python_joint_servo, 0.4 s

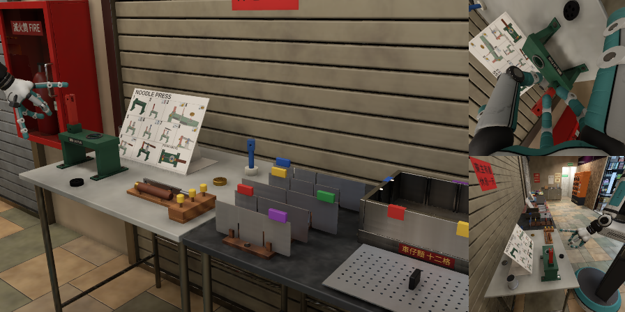R joints -80 16 138 -103 30 42, 263 440 256, 56 38 -74, -65 75 -11, 35, tips 0 -25 145, 112 -36 130, 15 20 146, -15 21 146, -113 -36 129. Torso joints 815. Base. Camera 893 -1190 615, 2 95 -31, 100 -2 -2
arm.servo_j([-1.390, 0.287, 2.407, -1.797, 0.517, 0.739])
arm.gripper.move(0.035)
arm.move_thumb(0.000, -0.025, 0.145)
arm.move_index(0.112, -0.036, 0.130)
arm.move_middle(0.015, 0.020, 0.146)
arm.move_ring(-0.015, 0.021, 0.146)
arm.move_little(-0.113, -0.036, 0.129)
torso.move(0.815)
base.move(0.000, 0.000, 0.000)

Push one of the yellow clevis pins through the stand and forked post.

arm.servo_j([-1.157, 0.397, 2.242, -1.439, 0.510, 0.248])
arm.gripper.move(0.038)
arm.move_thumb(0.000, -0.027, 0.146)
arm.move_index(0.113, -0.036, 0.129)
arm.move_middle(0.016, 0.022, 0.147)
arm.move_ring(-0.016, 0.021, 0.146)
